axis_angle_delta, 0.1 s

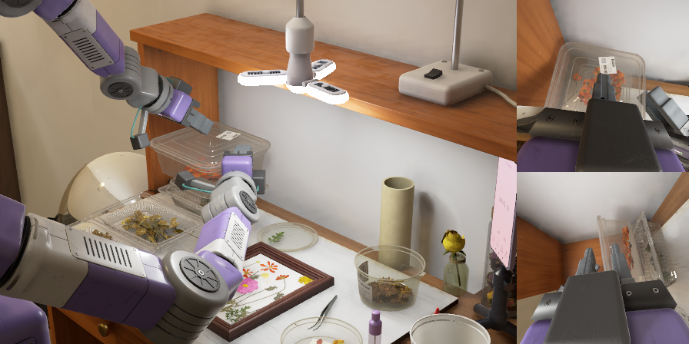R 690 77 126, 73 68 -2, -2 -1 -100, 30. L 689 183 165, 77 0 -63, 0 -100 0, 0. Camera -248 -988 735, 62 67 -41, 73 -68 -2

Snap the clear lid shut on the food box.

right rotation: 0.85 -0.48 -0.21 0.1
left position: 0.3 0.1 0.0; rotation: -0.27 -0.95 -0.17 0.1; gripper: 0.0
